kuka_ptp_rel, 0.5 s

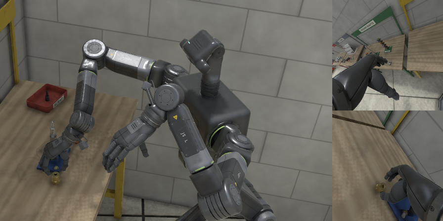R joints 103 44 -120 111 -133 60 -90, 509 -188 70, 0 0 -100, 100 -8 0, 42, tips 15 18 125, 24 75 125, 7 75 126, -9 40 66, -21 39 60. L joints 111 49 -52 105 83 -115 51, 419 245 458, 0 0 -100, -100 0 0, 96, tips 15 12 123, 21 -106 124, 4 -106 125, -13 -107 122, -28 -104 102. Torso joints 277. Base. Camera 852 1203 1381, -40 -71 -58, -90 43 10

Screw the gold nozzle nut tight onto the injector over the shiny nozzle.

R: PTP_REL {A1 -2.25, A2 -0.69, A3 -0.33, A4 -1.29, A5 -2.26, A6 -0.92, A7 1.21}
R: GRIP(31.2)
R: SET_thumb({thumb_x -0.1, thumb_y 4.9, thumb_z -1.0})
R: SET_index({index_x -1.0, index_y -5.0, index_z 0.0})
R: SET_middle({middle_x 0.0, middle_y -5.2, middle_z -1.0})
L: PTP_REL {A1 -0.02, A2 -0.04, A3 -0.03, A4 -0.08, A5 -0.06, A6 0.03, A7 -0.05}
